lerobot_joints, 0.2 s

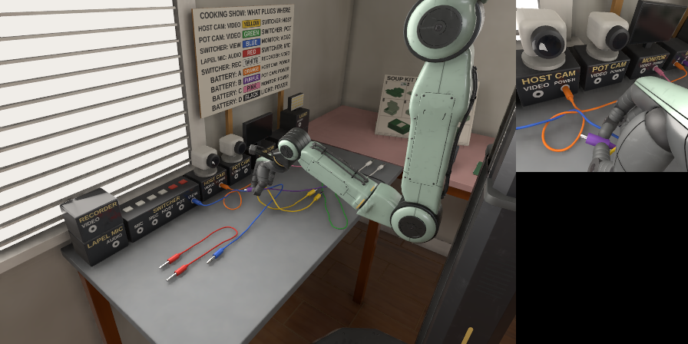R joints 2 -12 125 -15 -78 59, 509 -37 62, 27 27 -93, 58 -81 -7, 0, tips 22 41 129, 25 66 131, 8 53 77, -14 50 69. Torso joints 666. Base. Camera 24 727 635, 46 -75 -48, -85 -53 1
{"j1.pos": 1.7, "j2.pos": -11.7, "j3.pos": 125.3, "j4.pos": -15.3, "j5.pos": -78.1, "j6.pos": 59.2, "grip.pos": 0, "thumb_x.pos": 22.2, "thumb_y.pos": 41.3, "thumb_z.pos": 128.6, "index_x.pos": 24.7, "index_y.pos": 66.0, "index_z.pos": 130.8, "middle_x.pos": 8.4, "middle_y.pos": 52.9, "middle_z.pos": 76.9, "ring_x.pos": -13.7, "ring_y.pos": 50.2, "ring_z.pos": 68.5, "t1.pos": 665.5, "forward.pos": 0.0, "left.pos": 0.0, "turn_left.pos": 0.0}

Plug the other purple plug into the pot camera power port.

{"j1.pos": 4.3, "j2.pos": -10.5, "j3.pos": 124.6, "j4.pos": -19.7, "j5.pos": -81.1, "j6.pos": 64.8, "grip.pos": 0, "thumb_x.pos": 25.2, "thumb_y.pos": 65.3, "thumb_z.pos": 115.6, "index_x.pos": 29.7, "index_y.pos": 44.5, "index_z.pos": 116.5, "middle_x.pos": 8.4, "middle_y.pos": 54.2, "middle_z.pos": 75.5, "ring_x.pos": -13.7, "ring_y.pos": 52.2, "ring_z.pos": 67.5, "t1.pos": 665.5, "forward.pos": 0.0, "left.pos": 0.0, "turn_left.pos": 0.0}
